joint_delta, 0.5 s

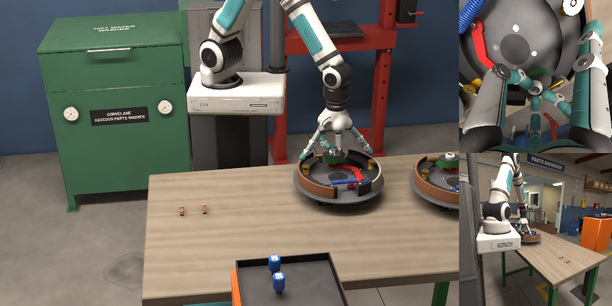R joints -56 22 119 0 38 -135, 312 377 104, 0 0 -100, -98 -19 0, 22, tips 0 -20 132, 103 -34 137, 11 15 133, -12 16 132, -106 -35 135. Torso joints 722. Base. Camera 1966 267 1006, -87 -11 -48, -11 99 -4

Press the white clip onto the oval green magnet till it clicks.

R491437490500573509527t500485504i509498492m510513503r491512503l494498495
